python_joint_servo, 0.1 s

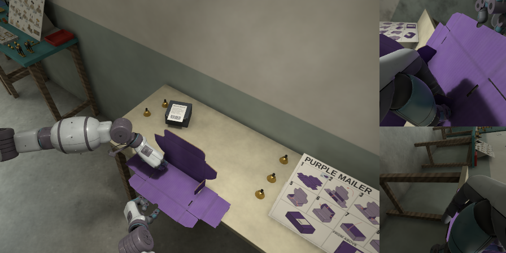R joints 32 38 -63 126 -1 -44 -26, 484 45 800, 76 1 -65, 0 100 1, 27, tips 21 25 153, 22 90 155, 9 54 93. L joints 47 47 -46 105 74 -48 -61, 646 138 824, 39 -8 -92, -3 99 -10, 0, tips 21 -48 152, 25 -66 155, 9 -56 79. Torso joints 514. Base. Camera 224 -346 1809, 52 41 -75, 64 -76 3
right.servo_j([0.565, 0.659, -1.100, 2.191, -0.017, -0.761, -0.459])
right.gripper.move(0.027)
right.move_thumb(0.021, 0.025, 0.153)
right.move_index(0.022, 0.090, 0.155)
right.move_middle(0.009, 0.054, 0.093)
left.servo_j([0.812, 0.825, -0.809, 1.839, 1.284, -0.836, -1.065])
left.gripper.move(0.000)
left.move_thumb(0.021, -0.048, 0.152)
left.move_index(0.025, -0.066, 0.155)
left.move_middle(0.009, -0.056, 0.079)
torso.move(0.514)
base.move(0.000, 0.000, 0.000)

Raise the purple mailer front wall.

right.servo_j([0.631, 0.658, -1.099, 2.191, 0.071, -0.792, -0.468])
right.gripper.move(0.026)
right.move_thumb(0.021, 0.026, 0.153)
left.servo_j([0.809, 0.808, -0.819, 1.802, 1.306, -0.832, -1.106])
left.move_thumb(0.024, -0.068, 0.145)
left.move_index(0.029, -0.042, 0.145)
left.move_middle(0.009, -0.055, 0.079)
torso.move(0.513)
